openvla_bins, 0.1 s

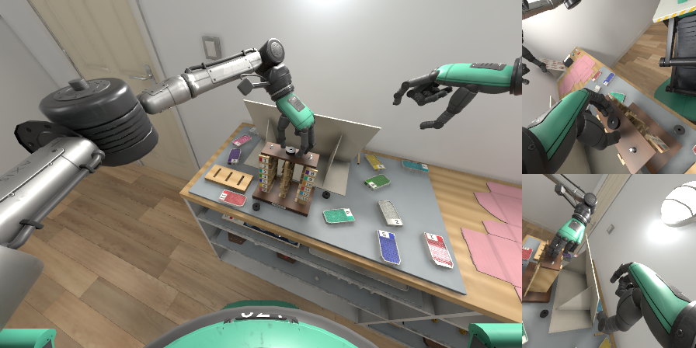R 339 -137 397, -22 43 88, -60 -77 22, 41, tips 15 9 117, 15 86 118, 6 44 75, -10 40 66, -22 39 59. L 86 -73 487, -1 67 74, -80 -45 40, 37, tips 16 -21 125, 24 -73 126, 6 -73 125, -10 -41 66, -21 -40 59. Base. Head 0 45. Camera 540, 0 -68 -74

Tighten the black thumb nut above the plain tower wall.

128 128 128 128 128 128 110 128 128 128 128 128 128 128 128 128 128 128 128 128 128 128 128 128 128 129 103 101 98 128 128 128 128 128 128 128 128 128 128 128 128 128 128 128 128 128 128 128 128
